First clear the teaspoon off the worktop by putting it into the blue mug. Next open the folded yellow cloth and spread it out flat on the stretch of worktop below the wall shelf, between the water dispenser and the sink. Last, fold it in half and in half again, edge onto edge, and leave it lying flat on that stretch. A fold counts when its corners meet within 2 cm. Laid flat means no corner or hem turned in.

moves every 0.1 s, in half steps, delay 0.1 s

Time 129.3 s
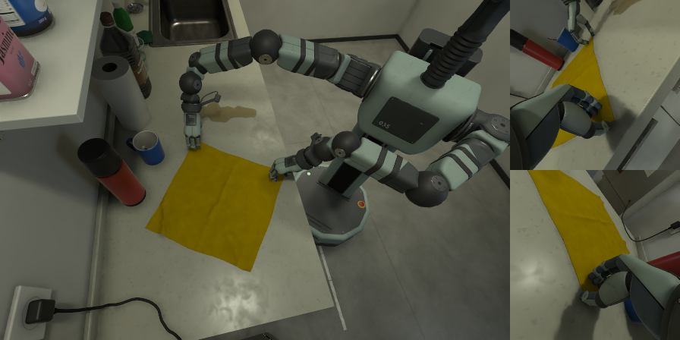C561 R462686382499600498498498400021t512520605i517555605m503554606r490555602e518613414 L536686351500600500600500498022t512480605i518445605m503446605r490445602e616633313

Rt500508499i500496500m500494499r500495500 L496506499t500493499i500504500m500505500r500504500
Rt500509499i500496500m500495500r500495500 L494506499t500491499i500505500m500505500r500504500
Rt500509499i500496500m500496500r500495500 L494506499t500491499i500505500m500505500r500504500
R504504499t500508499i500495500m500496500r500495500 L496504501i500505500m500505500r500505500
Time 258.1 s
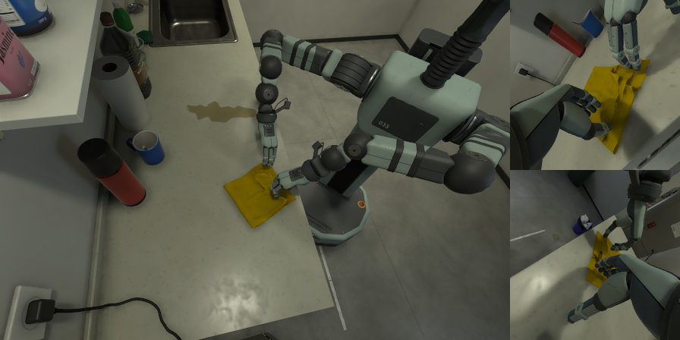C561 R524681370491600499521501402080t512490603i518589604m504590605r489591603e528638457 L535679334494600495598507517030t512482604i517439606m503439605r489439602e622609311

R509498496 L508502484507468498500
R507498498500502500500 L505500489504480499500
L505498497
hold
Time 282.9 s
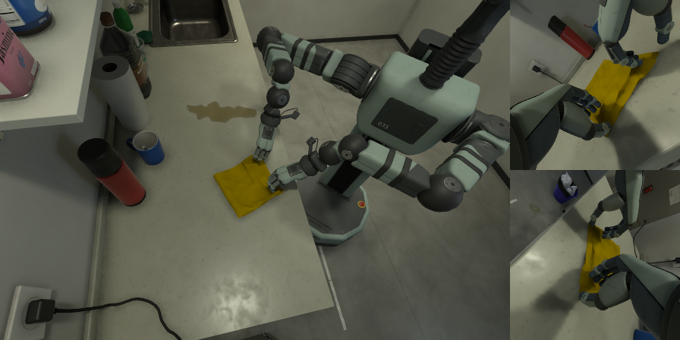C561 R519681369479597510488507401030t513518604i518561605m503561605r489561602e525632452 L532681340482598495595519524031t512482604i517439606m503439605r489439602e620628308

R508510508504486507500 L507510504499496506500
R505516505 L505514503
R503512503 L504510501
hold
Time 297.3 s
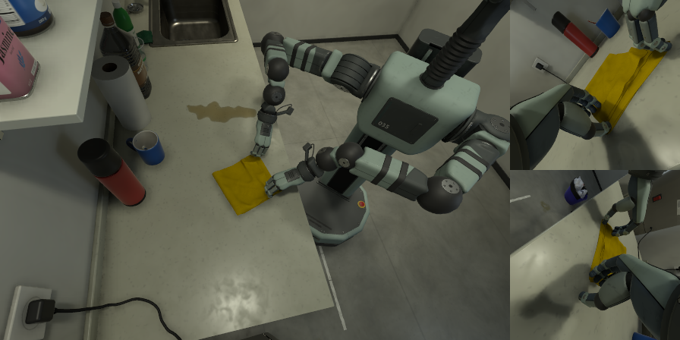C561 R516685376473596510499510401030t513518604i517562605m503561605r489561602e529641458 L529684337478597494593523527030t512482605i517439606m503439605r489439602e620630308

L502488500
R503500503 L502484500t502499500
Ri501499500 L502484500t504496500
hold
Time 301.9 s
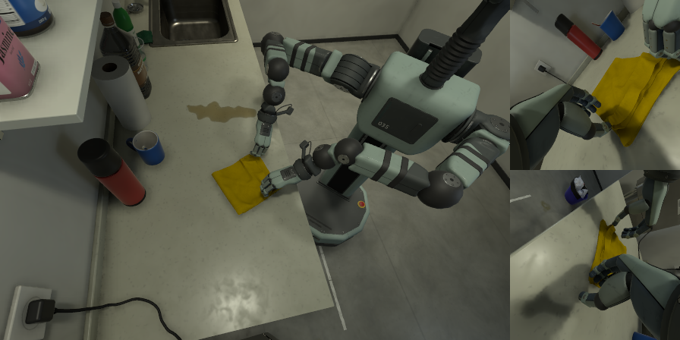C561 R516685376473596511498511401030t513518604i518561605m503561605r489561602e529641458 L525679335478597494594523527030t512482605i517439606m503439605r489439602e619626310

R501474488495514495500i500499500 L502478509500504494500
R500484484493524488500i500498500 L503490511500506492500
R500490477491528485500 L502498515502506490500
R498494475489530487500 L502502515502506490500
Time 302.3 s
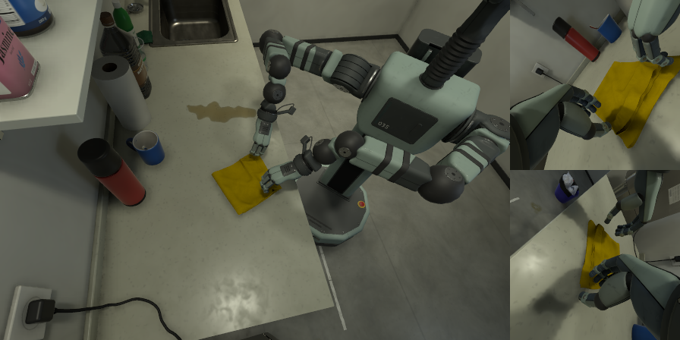C561 R516681373480598510487507401030t513518604i518561606m503561605r489561602e527637456 L526675337482598495595518524030t512482605i517439606m503439605r489439602e618623311

R498494475489530487500 L502502517502508490500
R500494477489530485500 L504502516502508490500
R500492477489528485500 L504502516502508490500
R500494477489528487500 L502502515501506490500
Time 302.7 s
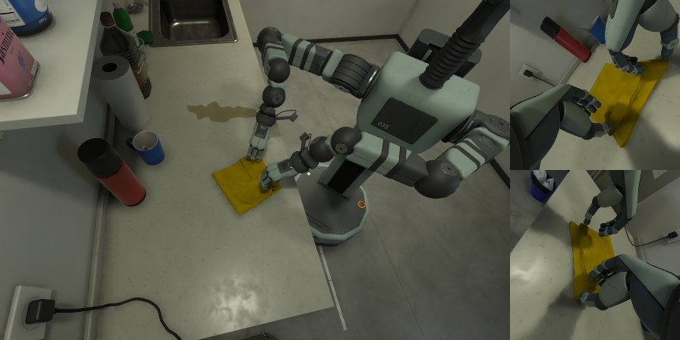C561 R516680368492600505465502406030t513518604i518561606m503561605r489561602e525633453 L526676340490599498598510519030t512482605i517439606m503439605r489439602e616623314

R501496482492522490500 L501506511500504492500
R501500488496516493500 L502510509501504494500
R501500494497508497500 L503508505
hold
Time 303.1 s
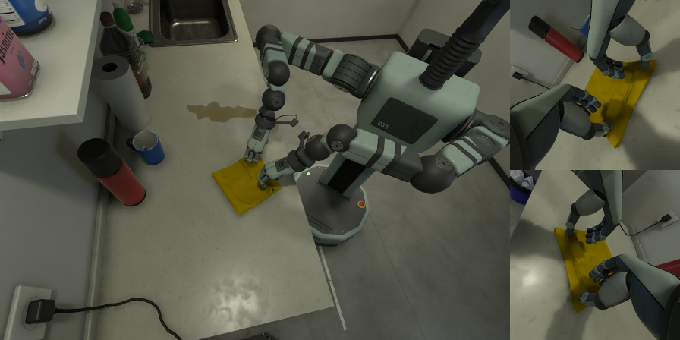C561 R515680364499600501453501412030t513518604i518561606m503561605r489561602e524630450 L526678343495600499599505516030t512482605i517439606m503439605r489439602e614622318

hold
hold
R493504504496508501500 L510508494500504500500e502516490
R482512508493514504500 L516518487500506500500
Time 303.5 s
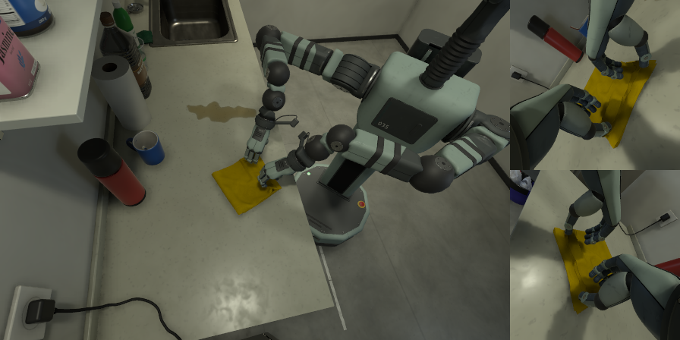C561 R515680364500600500451500413030t513518604i518561606m503561605r489561602e524630450 L526678343495600499599505516030t512482605i517439606m503439605r489439602e614623318

R484516506495512505500 L516522487500506500500
R491514504495508503500 L510518494
R497512503 L507516498
R501512502 L504514501
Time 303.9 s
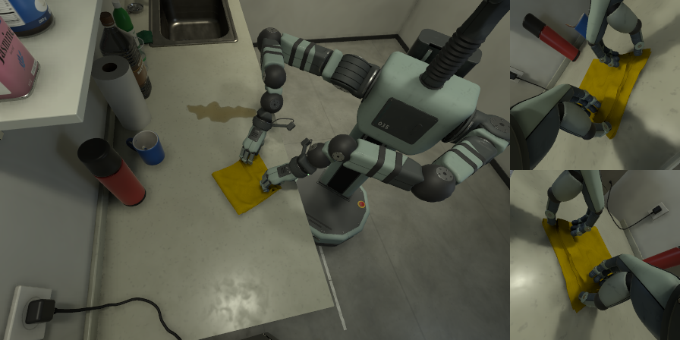C561 R512683365497600496445495417030t513518604i518561606m503561605r489561602e525634453 L528682340495600499599505512030t512482605i517439606m503439605r489439602e616626314

R504508501
hold
hold
hold
R507496498
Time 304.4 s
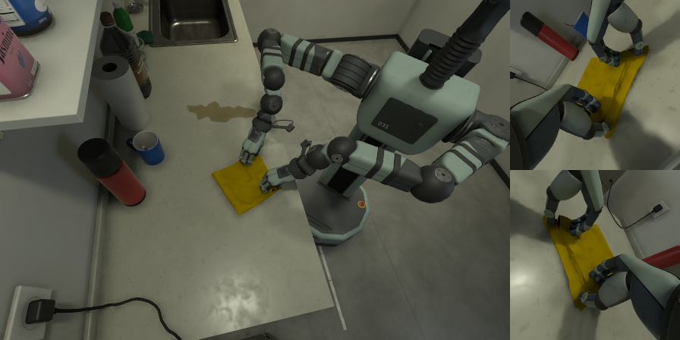C561 R511685365497600496444495417030t513518604i518561606m503561605r489561602e526635454 L528684340495600499599505512030t512482605i517439606m503439605r489439602e616627313

R509496496
R507498496
R505500495t500501500i500498500m500499500r500498500 L502500500t500498500i500503500m500502500r500501500
R503500495t500504500i500494500m500496500r500494500 L500500500t500495500i500506500m500505500r500505500
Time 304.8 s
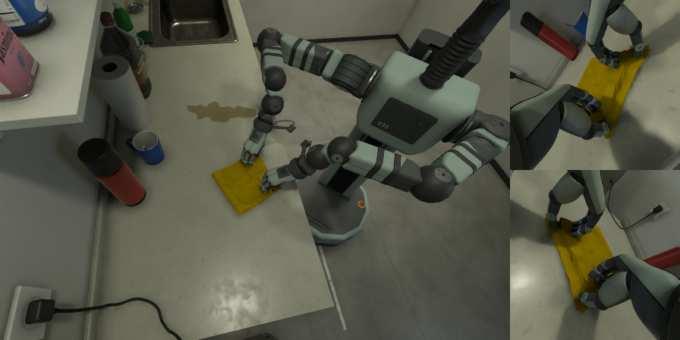C561 R512685365497600496444495417030t513518604i518561606m503561605r489561602e525634453 L528684340495600499599505512030t512482605i517439606m503439605r489439602e616627313

R501500496 L498500501i500506500m500505500
R501498496t500504500i500495499m500495500r500496500 L498498501t500495500m500505500r500505500
R501498496t500503500 L498498500t500496499i500503499m500501499r500506500
R501498496i500497500m500499500r500495500 L499498498t501492498i500506498m500502499r500507500
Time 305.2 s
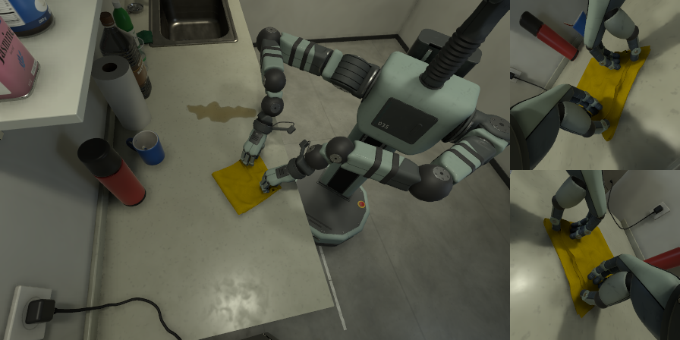C561 R512685363497600496444495417020t513523604i518554605m503556605r489555602e525633452 L527685341495600499599505512019t512477605i517445606m503445605r489444602e615627314

R500498498t500507498i500495499m500499499r500495500 L498498500t501490497i500507498m500503499
Rt501510497i500493498m500498499r500495500
R502498500 Lr500502500
Rm500498500r500498500 Lt500499500
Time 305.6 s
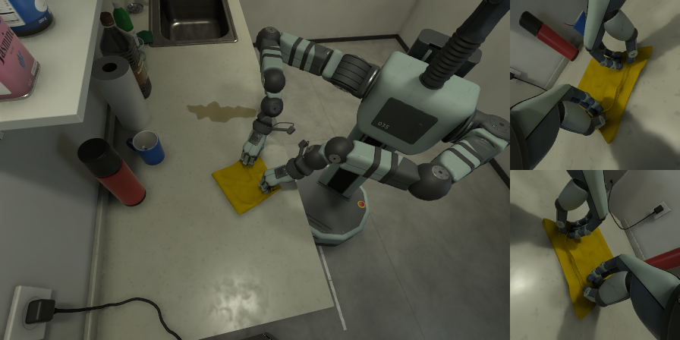C561 R512685363497600496444495417008t513530602i518548604m503554604r489550602e524632451 L526685340495600499599505512004t514467602i517452603m503448604r489450602e615627315

Rt500501500i500499500 Lt500502502i500499501r500502500
Ri500500501 Lt499504502i500498501m500500501
Rt499498501r500499500 Lr500502500
Rt499497501i500501501r500498500 Lr500502500
Rt500497502 Lt500502500
Rt500497502m500500501 Li500500501
Rt500497501i500501501r500499500
Rt500499500r500498500 Lt500501500
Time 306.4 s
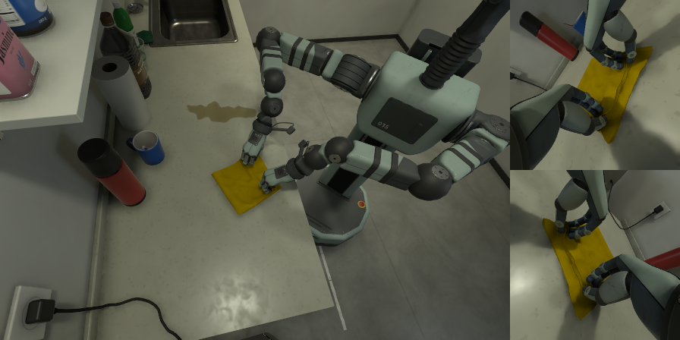C561 R512685363497600496444495417009t513529604i518548604m503552605r489547602e524632451 L526684340495600499599505512010t513471604i517451605m503448605r489454602e615627315

Rm500499500 Lt500501501
R504496501i500499500 L504496501t500501501i500499500
R504490501t500499501 L504490501
R504486501i500501500 L506488501500500502500
R508488500495500505500t500496500i500504500m500503500r500505500 L512490503498500508500t500503500i500496500m500498500r500495500
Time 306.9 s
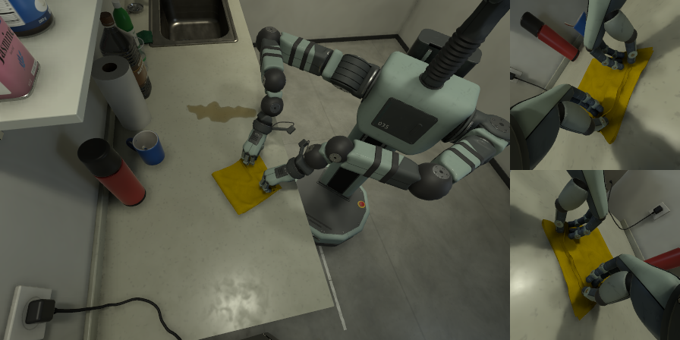C561 R512684363497600496444495417010t513527604i518548605m503551605r490545602e524632451 L526683340495600499599505512011t513473604i517450605m503448605r489454602e615627315

R512492501490500508500t500494500i500509500m500506500r500509500 L516492504499500512500t500507500i500492500m500494500r500492500
R514496501490500506500t500493500i500510500m500508500r500513500 L517496506499500512500t500508500i500491500m500493500r500489500
R510500501493500504500 L513500505498500510500
R506504501t500497500m500503500r500507500 L507504504r500494500
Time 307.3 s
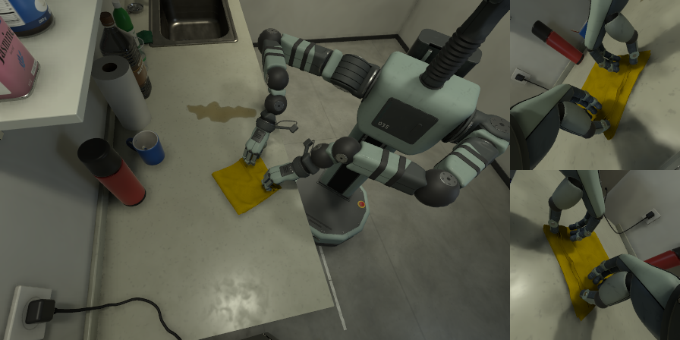C561 R513683363493599490445488418024t513521604i518557605m503558605r489556602e526635454 L528682341488599498598513512025t513479605i517442605m503442605r489445602e618627311

R504504501 L504504501
R504502501 L502502500
hold
hold
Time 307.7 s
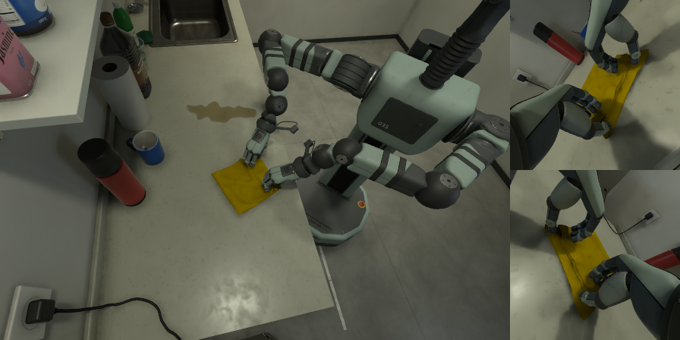C561 R514684363493599489445487418027t513519604i518559605m503560605r489560602e527636455 L528683341486599498598514512028t512481604i517440605m503440605r489440602e618628310

hold
hold
R502498500
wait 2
R502500500
hold
R504500501
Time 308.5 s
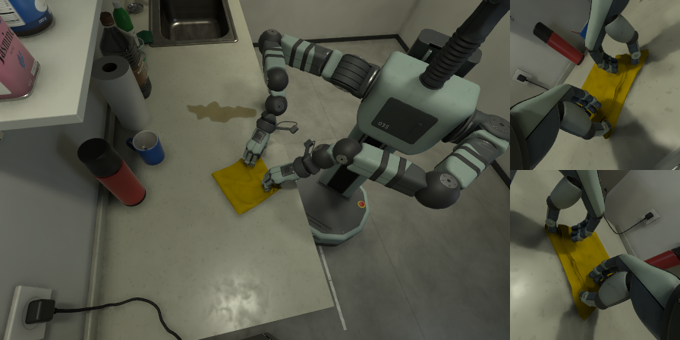C561 R513685363493599489445487418028t513519604i518559605m503560605r489560602e527637455 L529683341486599498598514512028t512481604i517440605m503440605r489440602e618628310

R504500499
hold
R502500500
hold
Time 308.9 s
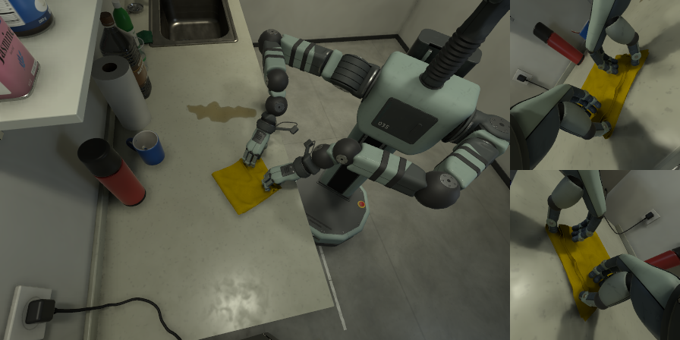C561 R514685363493599489445487418028t513519604i518559605m503560605r489560602e527636455 L529683341486599498598514512028t512481604i517440605m503440605r489440602e618628310

hold
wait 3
R502500500
hold
R504502501
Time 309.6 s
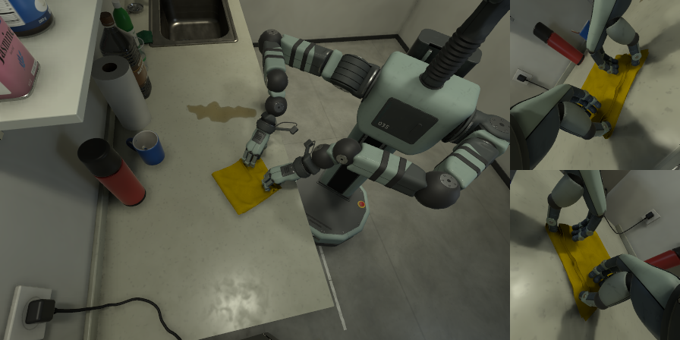C561 R513685363493599489445487418028t513519604i518559605m503560605r489560602e527637455 L529683341486599498598514512028t512481604i517440605m503440605r489440602e618628310

R502498500
hold
R502498500
Rt500499500
hold
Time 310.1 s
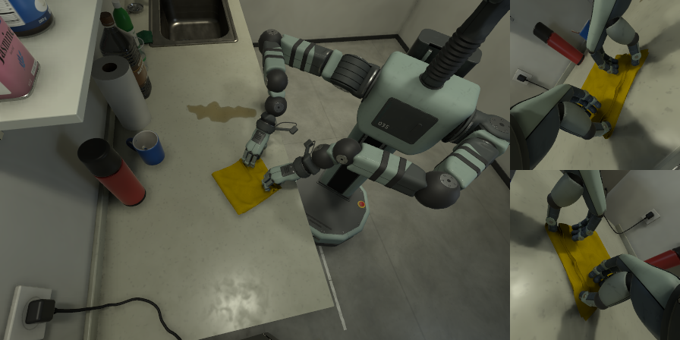C561 R513685363493599489445487418028t513519604i518559605m503560605r489560602e527637455 L529683341486599498598514512028t512481604i517440605m503440605r489440602e618628310

hold
L505500495
L506504491
R500498498 L502502492
R497498495 L496500493
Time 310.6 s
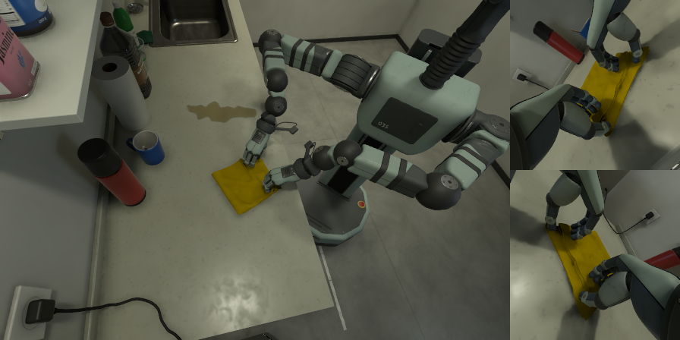C561 R513685363493599489445487418028t513519604i518559605m503560605r489560602e527637455 L529684340486599498598514512028t512481604i517440605m503440605r489440602e619628309

R495498495 L493498494
R495500497 L493498494
R495498497 L493498494
R495498497 L493498494
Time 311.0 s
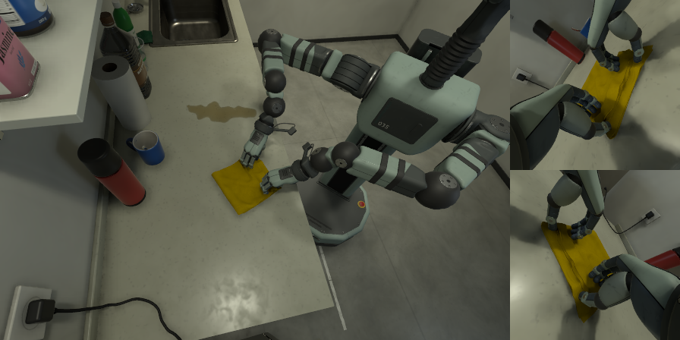C561 R512685362493599489445487418028t513519604i518559605m503560605r489560602e526636454 L527684339486599498598514512028t512481604i517440605m503440605r489440602e618628310

R495498495 L493498496
R497500495 L495498497
R499498498 L499498498
hold
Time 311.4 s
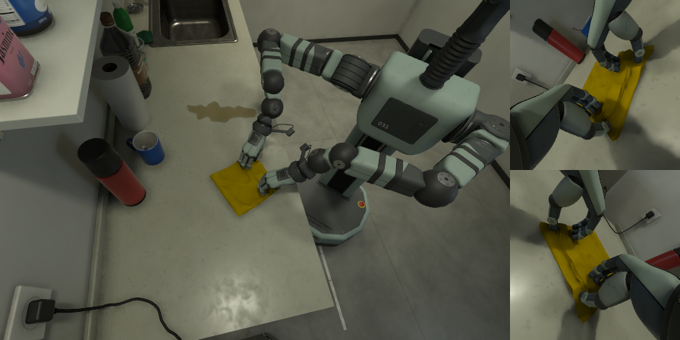C561 R510685361493599489445487418028t513518604i518559605m503560605r489560602e526635453 L525684338486599498598514512028t512481604i517440605m503440605r489440602e618628311

Rt500501500
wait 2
L500500500501500494500
L500502500501500486500
R502496500 L500502500502500482500
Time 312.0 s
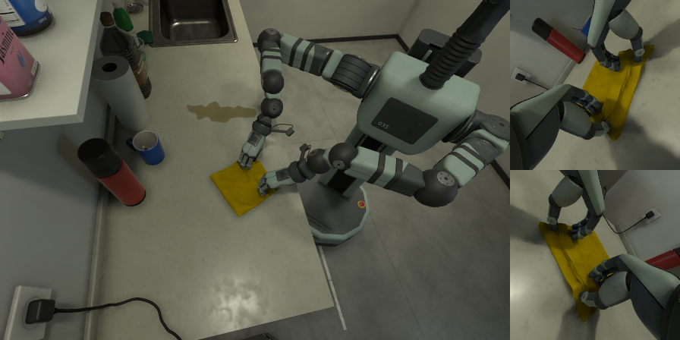C561 R510685361493599489445487418028t513519604i518559605m503560605r489560602e526635453 L525684337488599498599512512028t512481604i517440605m503440605r489440602e617628312

L500500500502500484500
hold
L504498501500500498500
hold
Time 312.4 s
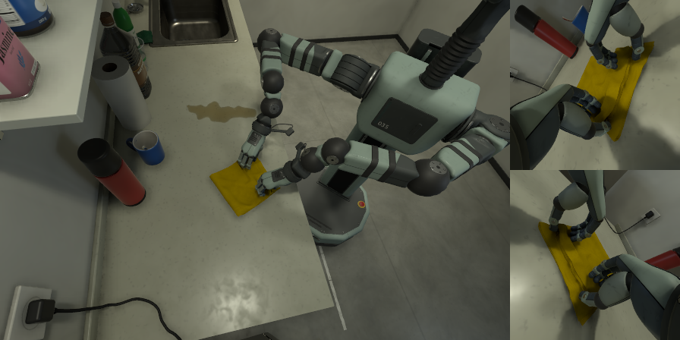C561 R510685361493599489445487418027t513519604i518559605m503560605r489560602e526635453 L525685338499600499599501512028t512481604i517440605m503440605r489440602e614626317

Lt500496500i500503500m500503500r500503500
Lt500495500i500505500m500505500r500505500
Lt500495500i500505500r500505500
Lt500495500i500505500m500505500r500505500
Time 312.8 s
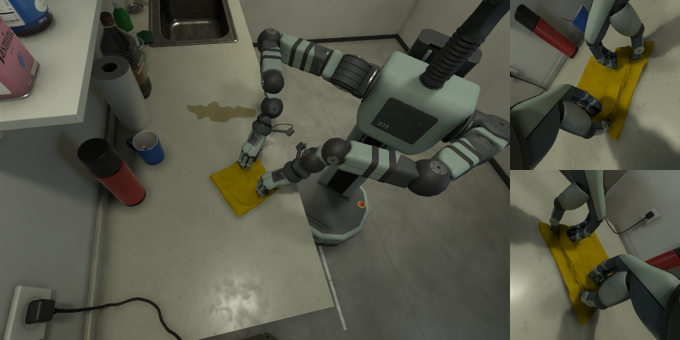C561 R510685360493599489445487418027t513519604i518559605m503560605r489560602e526635453 L525684337499600500599501512023t513478605i517443605m503443605r489443602e614626317

R504498501 Lt500496500i500505500m500505500r500505500
Lt500496500i500505500m500505500r500505500
Lt500496500i500505500m500505500r500505500
Lt500495500i500506500m500505500r500505500
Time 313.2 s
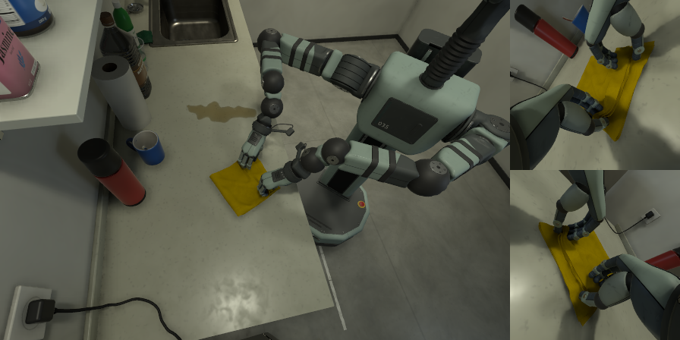C561 R510685361493599489445487418027t513519604i518559605m503560605r489560602e526635453 L525684338499600500599501512012t513473605i517449606m503449605r489449602e614626317

Lt500495500i500506500m500505500r500505500
Lt500495500i500506500m500505500r500505500
Lt500495500i500507499m500505500r500506500
Lt500494500i500507498m500506500r500506500
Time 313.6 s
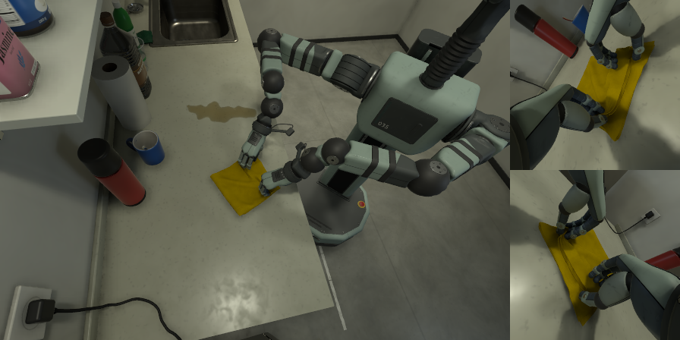C561 R510685361493599489445487418027t513519604i518559605m503560605r489560602e526635453 L525684338499600500599501512002t513469605i518454606m503455606r489455602e614626317

Lt500492499m500507499
Lt500492497m501503498r501503500
Lt501486496i499508497m501505497
Lt501482494i499511496m501506497
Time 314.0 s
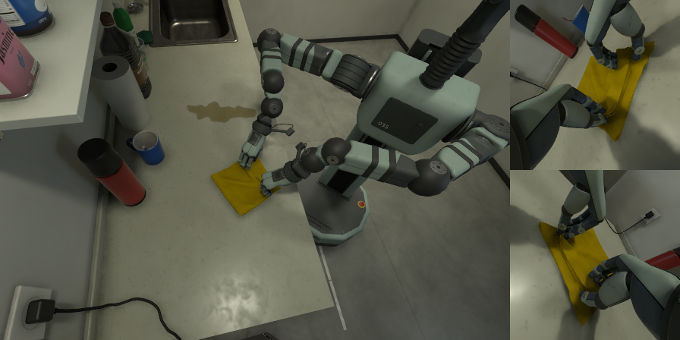C561 R510685361493599489445487418027t513519604i518559605m503560605r489560602e526635453 L525684338499600500599501512000t513469606i518457606m503457607r489461603e614626317

hold
L502500500
Li497511496m501507497
hold
L504500501t501482494
L504502501m500507496
hold
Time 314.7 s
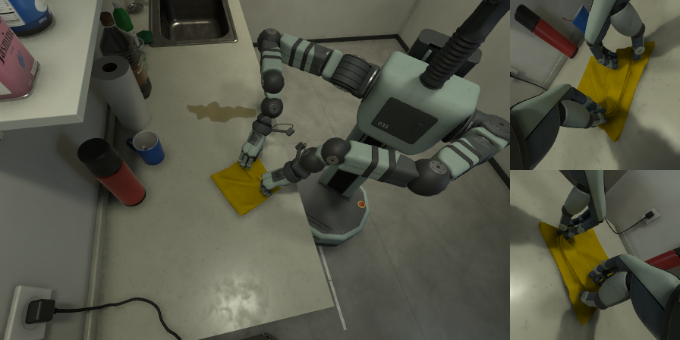C561 R510685361493599489445487418027t513519604i518559605m503560605r489560602e526635453 L525685338499600500599501512000t512468606i518457606m503457607r490462603e614626317

hold
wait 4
L504496499
L504490499
L502484499
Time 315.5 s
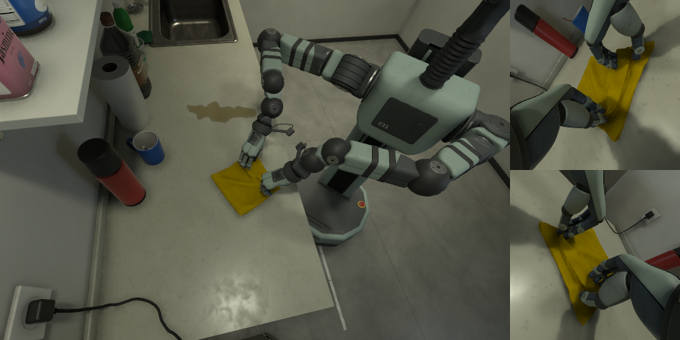C561 R510685361493599489445487418027t513519604i518559605m503560605r489560602e526635453 L525684338499600500599501512000t512468606i518457606m503457607r490462603e614626317

L502478499
R502496500 L504474501500500500500
R500496498 L502470500
R499498498 L500472500
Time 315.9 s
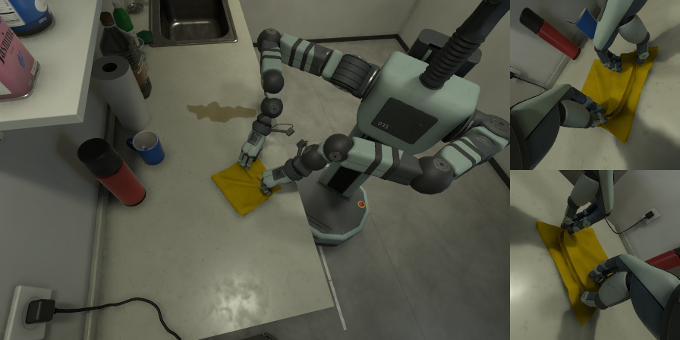C561 R510685361493599489445487418027t513519604i518559605m503560605r489560602e526635453 L525681337499600500599501513000t512468606i518457606m503457607r490462603e614623317

R497500497 L500474500
R497498497 L502482500
R497498497 L502486500
hold
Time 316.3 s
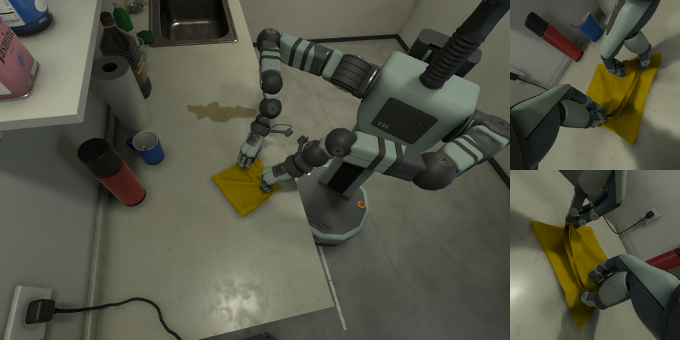C561 R509685360493599489445487418027t513519604i518559605m503560605r489560602e525634452 L524676337499600500599501512000t512468606i518457606m503457607r490462603e614620319

hold
hold
R500498498
R499498496
R497498495
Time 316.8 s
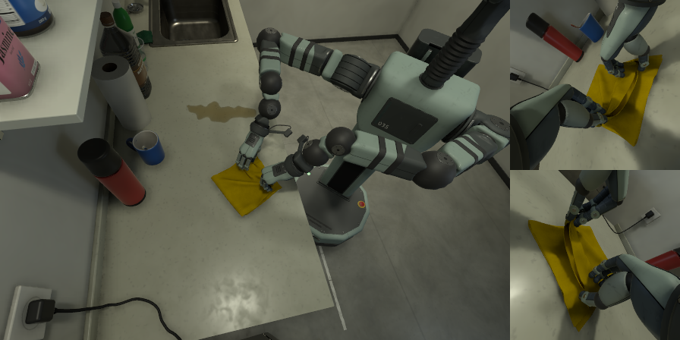C561 R508685359493599489445487418027t513519604i518559605m503560605r489560602e525634452 L524675337499600500599501512000t512468606i518457606m503457607r490462603e614620319

R497498495
R499498496507498496500
R501500496515498491500
hold
